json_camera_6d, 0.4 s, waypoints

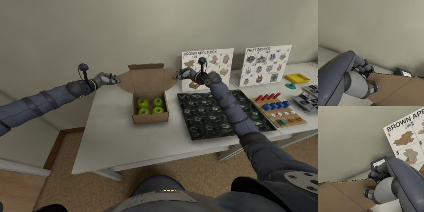R 104 -187 653, -86 11 50, 27 -74 62, 12, tips 15 33 124, 21 58 126, 4 61 126, -12 62 122, -28 64 109. L -247 -156 627, 78 -3 62, 48 67 -57, 14, tips 15 -32 124, 21 -60 126, 4 -61 126, -13 -62 122, -27 -64 109. Camera 608, 0 -64 -77
{"right": {"position": [0.104, -0.187, 0.653], "rotation": [-0.438, -0.665, -0.605, 0.266, -0.738, 0.620], "gripper": 0.012, "thumb": [0.015, 0.033, 0.124], "index": [0.021, 0.058, 0.126], "middle": [0.004, 0.061, 0.126], "ring": [-0.012, 0.062, 0.122], "little": [-0.028, 0.064, 0.109]}, "left": {"position": [-0.247, -0.156, 0.627], "rotation": [0.399, -0.742, -0.539, 0.479, 0.670, -0.567], "gripper": 0.014, "thumb": [0.015, -0.032, 0.124], "index": [0.021, -0.060, 0.126], "middle": [0.004, -0.061, 0.126], "ring": [-0.013, -0.062, 0.122], "little": [-0.027, -0.064, 0.109]}}

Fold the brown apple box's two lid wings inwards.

{"right": {"position": [0.099, -0.187, 0.652], "rotation": [-0.438, -0.666, -0.604, 0.266, -0.738, 0.620], "gripper": 0.000, "thumb": [0.015, 0.037, 0.124], "index": [0.021, 0.050, 0.126], "middle": [0.004, 0.052, 0.126], "ring": [-0.012, 0.055, 0.122], "little": [-0.028, 0.055, 0.109]}, "left": {"position": [-0.241, -0.156, 0.627], "rotation": [0.399, -0.741, -0.540, 0.479, 0.670, -0.567], "gripper": 0.000, "thumb": [0.015, -0.039, 0.124], "index": [0.021, -0.051, 0.126], "middle": [0.004, -0.051, 0.125], "ring": [-0.013, -0.054, 0.122], "little": [-0.028, -0.056, 0.109]}}
